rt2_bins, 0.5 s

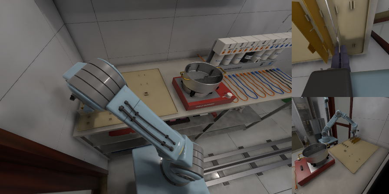R 441 397 103, 0 0 -100, -100 1 0, 2. Base. Head -12 51. Camera 15 169 647, 62 -13 -77, -21 -98 0

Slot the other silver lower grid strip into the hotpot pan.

0 130 110 215 128 128 128 255 128 128 128 128 128
